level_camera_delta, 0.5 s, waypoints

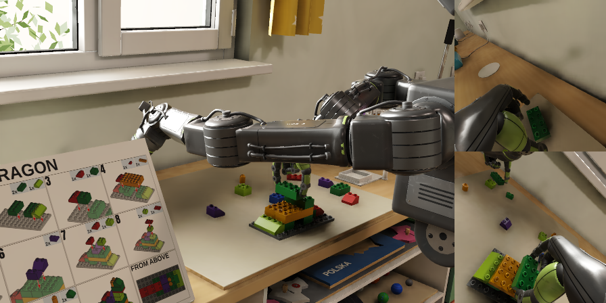R 168 455 1282, 1 100 0, -67 0 74, 40, tips 15 9 124, 15 83 125, 7 45 63, -11 42 56, -22 42 51. L -248 504 1348, -14 94 32, 91 0 41, 53, tips 15 -1 125, 15 -93 126, 6 -44 74, -10 -40 66, -21 -39 59. Base. Camera 558, 2 28 96, 100 -6 0

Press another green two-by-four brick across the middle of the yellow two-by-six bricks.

R501518500500500500485t501512500i501488499m500500500r500500500l501500501 L495525502500500500501t500500500i500500500m500500500r500500500l500500500 B500500500
